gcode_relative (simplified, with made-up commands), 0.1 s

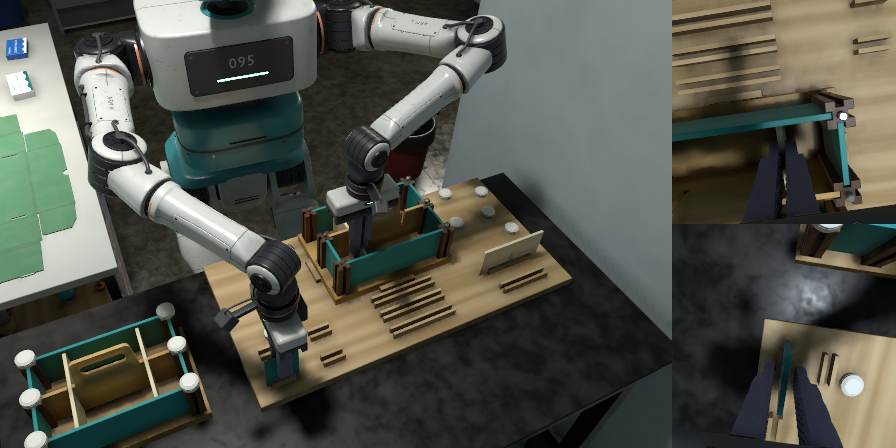R 598 -69 79, 0 0 -100, -100 -10 0, 22. L 410 148 95, 0 0 -100, 9 -100 0, 5. Base. Camera 1124 -184 986, -64 25 -72, 34 94 2

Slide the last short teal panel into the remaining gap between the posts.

T1 G91 G1 X0.0 Y0.0 Z0.0 A0.0 B0.0 C0.0 S0.0
T2 G91 G1 X0.0 Y0.0 Z0.0 A0.0 B0.0 C0.0 S22.0
